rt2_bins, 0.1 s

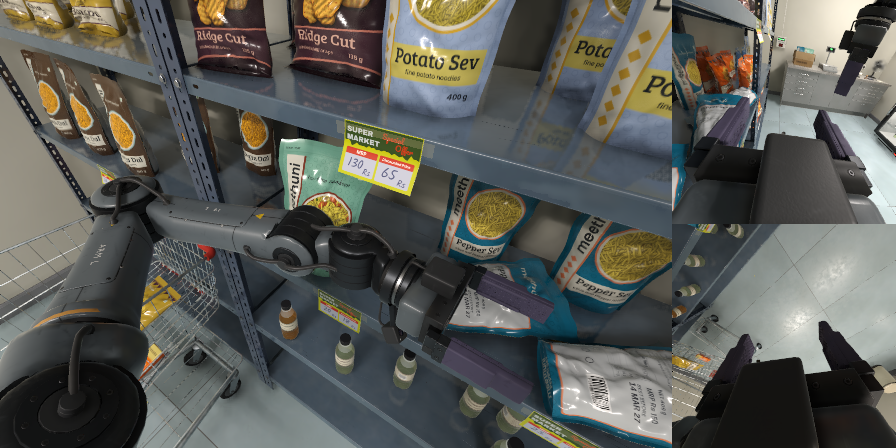R 383 -85 289, 0 0 -100, 0 -100 0, 94. L 447 142 277, 45 -89 0, -89 -45 0, 94. Base. Head 63 40. Camera 198 76 578, 34 68 -64, 89 -45 0

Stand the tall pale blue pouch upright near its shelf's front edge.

0 128 128 128 128 128 128 0 135 113 128 128 128 128 1 128 128 128 128 128
